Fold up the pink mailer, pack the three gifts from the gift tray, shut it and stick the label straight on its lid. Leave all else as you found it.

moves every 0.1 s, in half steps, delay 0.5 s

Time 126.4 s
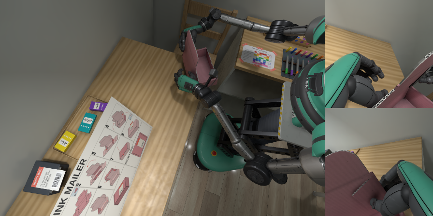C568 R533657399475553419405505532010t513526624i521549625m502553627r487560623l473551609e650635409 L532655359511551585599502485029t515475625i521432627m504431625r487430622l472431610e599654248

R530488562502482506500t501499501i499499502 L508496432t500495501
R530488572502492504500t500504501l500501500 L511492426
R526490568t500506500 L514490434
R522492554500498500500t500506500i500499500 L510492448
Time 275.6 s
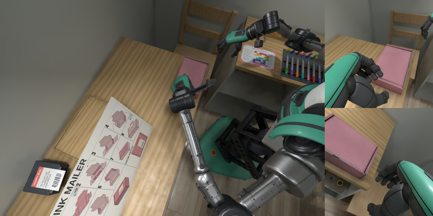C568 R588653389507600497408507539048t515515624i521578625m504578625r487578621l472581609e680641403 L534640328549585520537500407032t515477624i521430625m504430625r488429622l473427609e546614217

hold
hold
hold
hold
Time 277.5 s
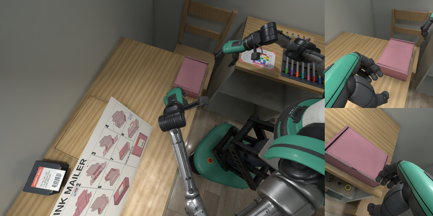C568 R581653372506600497409507541048t515515624i521578625m504578625r487578621l472581609e674641386 L526640312549585519536500407032t515477624i521430625m504430625r488429622l473427609e537614202

B483552494
B483553494
B483555494
B483555493
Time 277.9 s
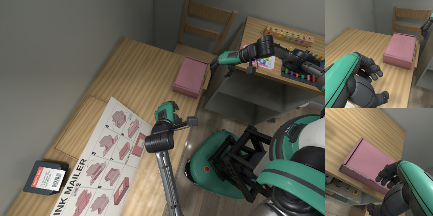C568 R573653355507600497410507542048t515515624i521578625m504578625r487578621l472581609e667641368 L518640296550585518534500406032t515477624i521430625m504430625r488429622l473427609e527614187

B483555493
B483554493
B483554494
B483553494
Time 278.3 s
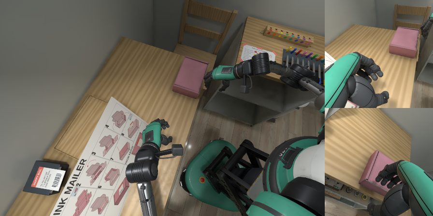C568 R564653335506600497410507544048t515515624i521578625m504578625r487578621l472581609e658641347 L507640277550585517533500405032t515477624i521430625m504430625r488429622l473427609e515614168

B484551494
B485549494
B485547494
B486544495
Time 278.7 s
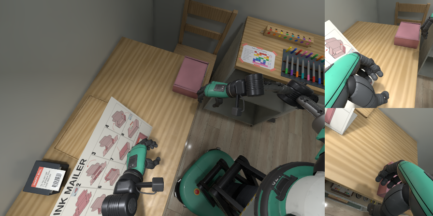C568 R554653315507600497411507545048t515515624i521578625m504578625r487578621l472581609e648641325 L496640258550585516531500405032t515477624i521430625m504430625r488429622l473427609e502614149

B487541495
B488538496
B489534496
B490530496
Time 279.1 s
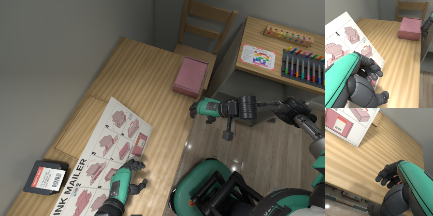C568 R544653296506600497412507547048t515515624i521578625m504578625r487578621l472581609e638641305 L485640240551585515529500404032t515477624i521430625m504430625r488429622l473427609e489614131

B492526496
B493522497
B494518498
B496513499
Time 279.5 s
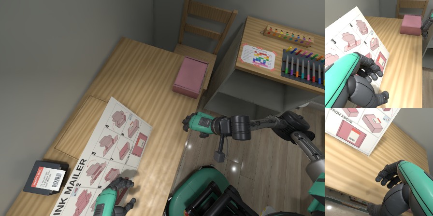C568 R536653282506600497413507548048t515515624i521578625m504578625r487578621l472581609e630641288 L477640226551585515528500404032t515477624i521430625m504430625r488429622l473427609e479614117

B497509499
hold
hold
hold
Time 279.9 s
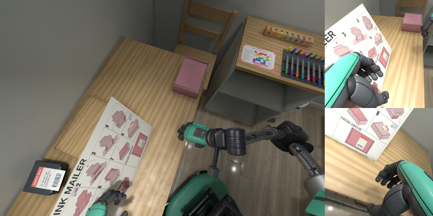C568 R532653273506600497413507549048t515515624i521578625m504578625r487578621l472581609e625641277 L471640218551585514527500404032t515477624i521430625m504430625r488429622l473427609e472614108

hold
hold
hold
hold
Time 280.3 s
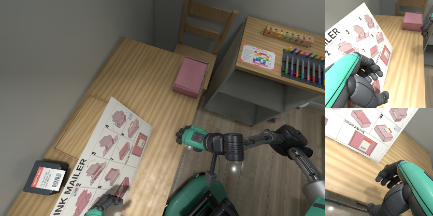C568 R530653270506600497413507549048t515515624i521578625m504578625r487578621l472581609e623641273 L470640215551585514527500404032t515477624i521430625m504430625r488429622l473427609e469614104

Le501516504
Le502532506
Le503542510
Le505548514
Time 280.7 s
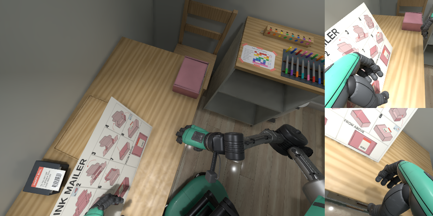C568 R530653270506600497413507549048t515515624i521578625m504578625r487578621l472581609e623641274 L470640216551585514527500404032t515477624i521430625m504430625r488429622l473427609e469614105

Le507552517
L493498490504498502500e513538501
L476494473513494505500e523514466
L460488458523490511500e539526452
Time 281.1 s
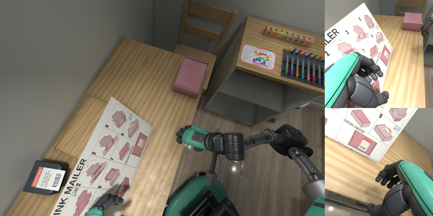C568 R530653270506600497413507549048t515515624i521578625m504578625r487578621l472581609e623641274 L470640216551585514527500404032t515477624i521430625m504430625r488429622l473427609e469617105

L450484445529488513500e559574465
L442484436533486516500e571598479
L432486429534484517500e576594490
L422486426538484519500e573580499
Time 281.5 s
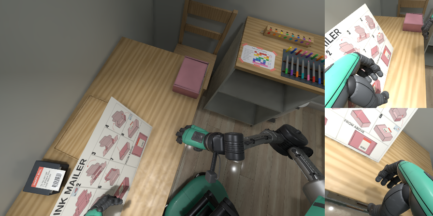C568 R530653270506600497413507549048t515515624i521578625m504578625r487578621l472581609e623641274 L469640215550585517528503404032t515477624i521430625m504430625r488429622l473427609e471627107

L412494433538484522500
L404506446535484524500
L400516466529486526500
L396524486524490527500
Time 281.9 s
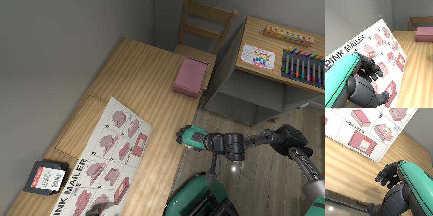C568 R530653270506600496413507549048t515515624i521578625m504578625r487578621l472581609e623641274 L457637204539583540535527410032t515477624i521430625m504430625r488429622l473427609e483640099

L398530509523494528500
L404530532524496530500
L420526560524500530500
L439522583522504531500
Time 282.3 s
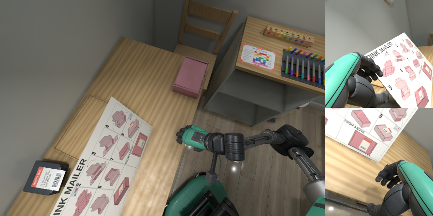C568 R530653270506600497413507549048t515515624i521578625m504578625r487578621l472581609e623641274 L437636191520574565538555426032t515477624i521430625m504430625r488429622l473427609e495654101

L452518598521508529500
L461514600519510526500
L472510584515508521500
L481506563513504518500
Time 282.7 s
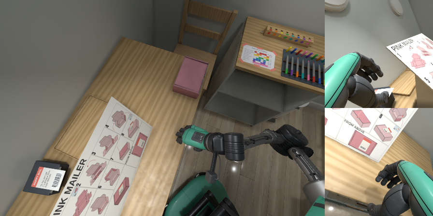C568 R530653270506600497413507549048t515515624i521578625m504578625r487578621l472581609e623641274 L415642195503563577528574439032t515477624i521430625m504430625r488429622l473427609e491658112

L490502534507502510500
L497500512
hold
hold
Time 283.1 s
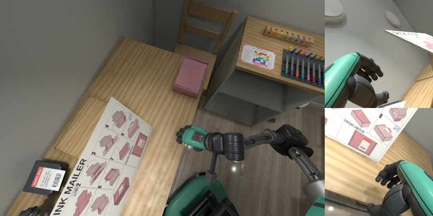C568 R530653270506600497413507549048t515515624i521578625m504578625r487578621l472581609e623641274 L405645214497551586509586449032t515477624i521430625m504430625r488429622l473427609e483658133

L496520498
L492544496
L491558494501502502500
L489562495
L489564495
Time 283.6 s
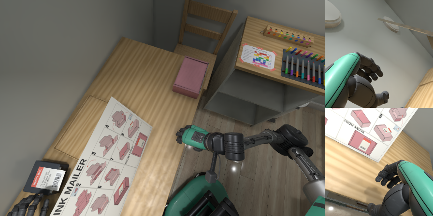C568 R530653270506600497413507549048t515515624i521578625m504578625r487578621l472581609e623641274 L403646221495547588503588453032t515477624i521430625m504430625r488429622l473427609e480655142

L489562495
L491558494497500500500
L492548496
L496528498
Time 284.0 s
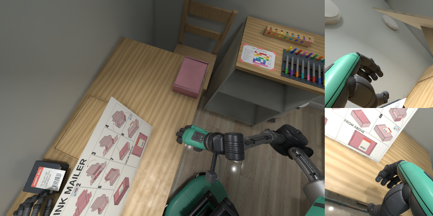C568 R530653270506600497413507549048t515515624i521578625m504578625r487578621l472581609e623641274 L402654220496547588503589454032t515477624i521430625m504430625r488429622l473427609e480655143

hold
hold
hold
L498498518
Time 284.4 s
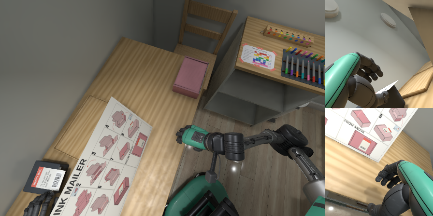C568 R530653270506600497413507549048t515515624i521578625m504578625r487578621l472581609e623641274 L399667219496546588502589454032t515477624i521430625m504430625r488429622l473427609e477651147

L498498538
L496500550
L495500545e474452533
L497498527e481464521
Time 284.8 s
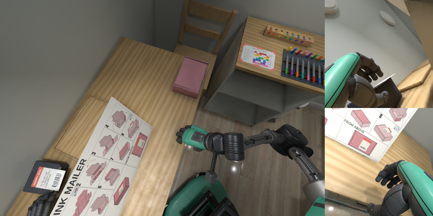C568 R530653270506600497413507549048t515515624i521578625m504578625r487578621l472581609e623641274 L399671219496547588502588453032t515477624i521430625m504430625r488429622l473427609e475649148

Le493486507
Le498498501
Le500502500
hold
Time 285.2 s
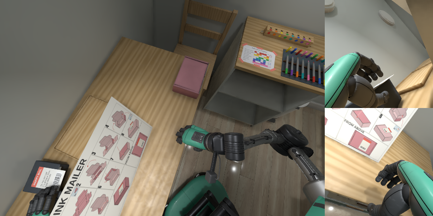C568 R530653270506600497413507549048t515515624i521578625m504578625r487578621l472581609e623641274 L398671225496547588502588453032t515477624i521430625m504430625r488429622l473427609e473644152

Lt500498500i500503500m500502500r500503500l500503500
Lt500496500i500505500m500504500r500505500l500505500
Lm500504500r500505500l500505500
Lt500497500i500505500m500504500r500505500l500505500
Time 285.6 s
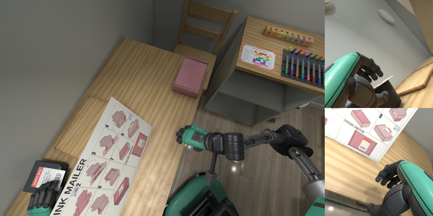C568 R530653270506600497413507549048t515515624i521578625m504578625r487578621l472581609e623641274 L398671229496547588502588453032t515477624i521430625m504430625r488429622l473427609e471639155

Lt500497500i500505500m500504500r500505500l500505500
Li500505500m500504500r500505500l500505500
Lt500497500i500505500m500504500r500505500l500505500
Lt500497500i500505500m500504500r500505500l500505500
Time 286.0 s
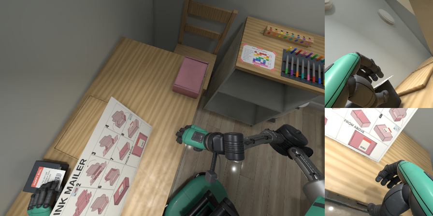C568 R530653270506600497413507549048t515515624i521578625m504578625r487578621l472581609e623641274 L398671229496547588502588453027t515474624i521433625m504432625r488433622l473431609e471640155

Lt500497500i500505500m500504500r500505500l500505500
Lt499496500i500506500m500504500r500505500l500505500
Lt499496500i500506500m500504500r500505500l500505500
Lt500496500i500501499m500505500r500505500l500505500
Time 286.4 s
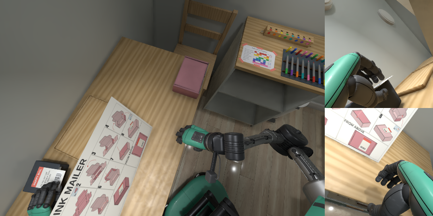C568 R530653270506600497413507549048t515515624i521578625m504578625r487578621l472581609e623641274 L398671229496547588502588453018t515471624i521439625m504437625r488439622l472437609e471640155

Lt500496500i500500499m500505500
Lt500496500m500505500r500501500
Lt500496500m500499500r500500499
Lt500496500m500499499
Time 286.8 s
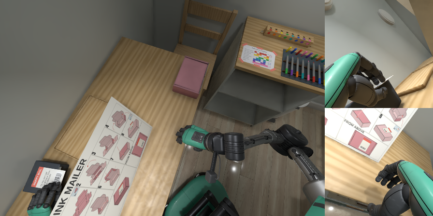C568 R530653270506600497413507549048t515515624i521578625m504578625r487578621l472581609e623641274 L398671229496547588502588453009t515467624i521444626m504442625r488445622l472443609e471640155

Lt500497499i500502500m500503499r500502499l500502500
Lt501494497i500505498m500506498
Lt501493497i500506498r501503499
Lt501491497i500506498m501506498r501503499l501501500
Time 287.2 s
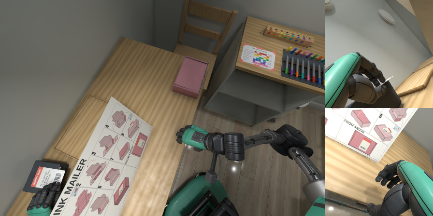C568 R530653270506600497413507549048t515515624i521578625m504578625r487578621l472581609e623641274 L398671229496547588502588453003t515463624i521445625m504446626r487447622l472447609e471640155

Lt502490497r501504499
Lt502490497i499506498m501507498
Lt502489496m500507497r500504498l500501500
L503500500r500505498
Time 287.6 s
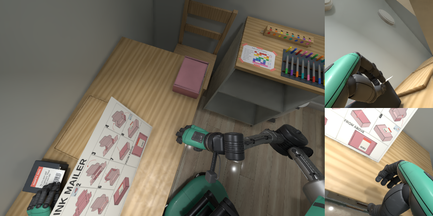C568 R530653270506600497413507549048t515515624i521578625m504578625r487578621l472581609e623641274 L398671229496547588502588453000t515461624i521446625m503446626r487447622l472449609e471640155

L503490498
L504476495r501504498
L503460490i500506497
L502444486r501502499
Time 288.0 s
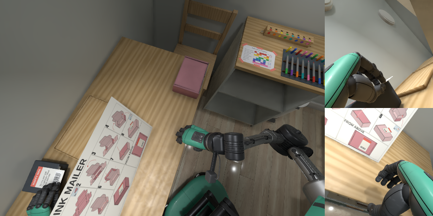C568 R530653270506600497413507549048t515515624i521578625m504578625r487578621l472581609e623641274 L398670229495547588502588453000t515460623i521447625m504446626r488447622l473450609e471639155

L502430482i500508497r500499500e511524470
L502422482e507518468
L502420482e502510472
L500420483e498504477
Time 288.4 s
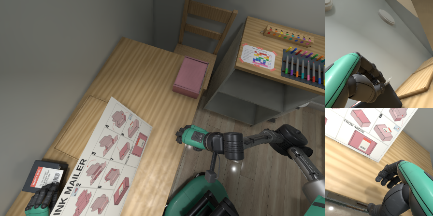C568 R530653271506600496413507549048t515515624i521578625m504578625r487578621l472581609e623641274 L398668229496547588502588453000t515459623i520447625m504449625r488450621l472450609e473644154

L502418482
L502422482
L500432483
L501448487
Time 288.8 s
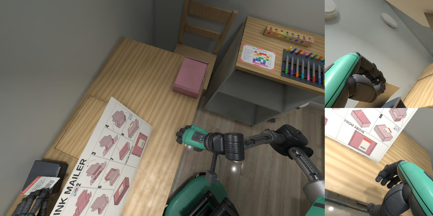C568 R530653270506600497413507549048t515515624i521578625m504578625r487578621l472581609e623641274 L398653225496548588502588453000t515459623i521447625m504449625r488449621l472450609e476650148

L500470493
hold
hold
hold
